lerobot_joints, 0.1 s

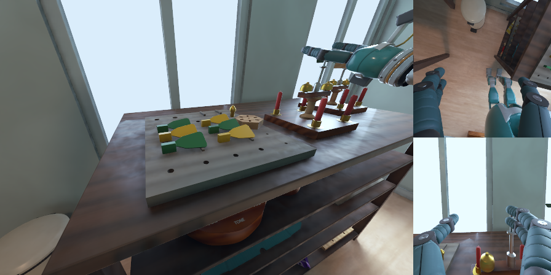R joints 68 128 -118 134 -73 -92 -109, 349 -551 224, 92 -25 28, -27 -96 3, 85, tips 0 -52 146, 12 50 147, -12 51 147. L joints 114 74 -53 98 -72 115 -33, 472 243 299, 0 0 -100, 0 -100 0, 126, tips 0 75 145, 12 -74 147, -12 -74 147. Torso joints 409. Base. Head -35 25. Camera 175 -53 170, 74 -52 -42, -57 -82 0
{"right_j1.pos": 68.2, "right_j2.pos": 128.0, "right_j3.pos": -118.0, "right_j4.pos": 134.3, "right_j5.pos": -73.3, "right_j6.pos": -91.5, "right_j7.pos": -109.5, "right_grip.pos": 67, "right_thumb_x.pos": 0.0, "right_thumb_y.pos": -51.7, "right_thumb_z.pos": 146.1, "right_index_x.pos": 11.5, "right_index_y.pos": 50.3, "right_index_z.pos": 146.9, "right_middle_x.pos": -11.5, "right_middle_y.pos": 50.7, "right_middle_z.pos": 147.4, "left_j1.pos": 113.8, "left_j2.pos": 73.7, "left_j3.pos": -52.8, "left_j4.pos": 98.1, "left_j5.pos": -71.5, "left_j6.pos": 115.0, "left_j7.pos": -33.1, "left_grip.pos": 100, "left_thumb_x.pos": 0.0, "left_thumb_y.pos": 75.1, "left_thumb_z.pos": 145.4, "left_index_x.pos": 11.5, "left_index_y.pos": -74.0, "left_index_z.pos": 146.6, "left_middle_x.pos": -11.5, "left_middle_y.pos": -74.0, "left_middle_z.pos": 146.6, "t1.pos": 408.6, "forward.pos": 0.0, "left.pos": 0.0, "turn_left.pos": 0.0, "pan.pos": -35.0, "tilt.pos": 25.0}

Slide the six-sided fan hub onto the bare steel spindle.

{"right_j1.pos": 71.6, "right_j2.pos": 124.5, "right_j3.pos": -113.4, "right_j4.pos": 135.0, "right_j5.pos": -66.0, "right_j6.pos": -88.3, "right_j7.pos": -109.0, "right_grip.pos": 73, "right_thumb_x.pos": 0.0, "right_thumb_y.pos": -55.2, "right_thumb_z.pos": 145.9, "right_index_x.pos": 11.5, "right_index_y.pos": 53.9, "right_index_z.pos": 146.6, "right_middle_x.pos": -11.5, "right_middle_y.pos": 54.5, "right_middle_z.pos": 147.1, "left_j1.pos": 113.8, "left_j2.pos": 73.8, "left_j3.pos": -52.8, "left_j4.pos": 98.1, "left_j5.pos": -71.5, "left_j6.pos": 115.0, "left_j7.pos": -33.1, "left_grip.pos": 100, "left_thumb_x.pos": 0.0, "left_thumb_y.pos": 75.1, "left_thumb_z.pos": 145.4, "left_index_x.pos": 11.5, "left_index_y.pos": -74.0, "left_index_z.pos": 146.6, "left_middle_x.pos": -11.5, "left_middle_y.pos": -74.0, "left_middle_z.pos": 146.6, "t1.pos": 408.5, "forward.pos": 0.1, "left.pos": 0.1, "turn_left.pos": 0.0, "pan.pos": -34.9, "tilt.pos": 25.0}
